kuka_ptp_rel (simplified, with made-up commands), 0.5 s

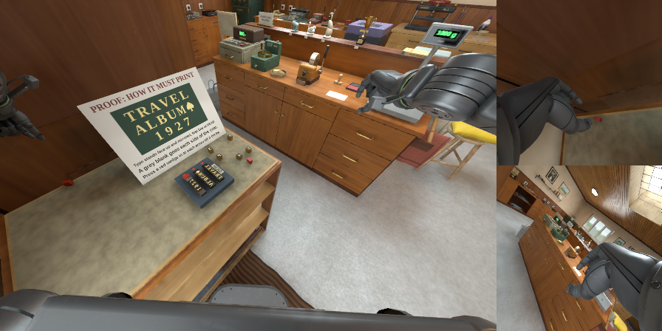R joints 119 72 -103 125 50 -61 65, 545 -266 317, 47 0 -88, 88 0 47, 19, tips 12 18 104, 13 61 105, 6 37 63, -9 34 55, -18 33 50. L joints 138 74 -139 72 71 -80 73, 477 642 223, 0 -7 -100, -23 -97 7, 19, tips 13 -17 104, 13 -61 105, 5 -37 62, -8 -34 55, -18 -32 50. Torso joints 729. Base. Camera 130 4 536, 65 3 -76, 5 -100 0

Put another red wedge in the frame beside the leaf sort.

R: GRIP(19.1)
L: PTP_REL {A1 -24.23, A2 -2.92, A3 7.05, A4 -9.18, A5 -0.07, A6 4.14, A7 20.21}
L: GRIP(18.7)
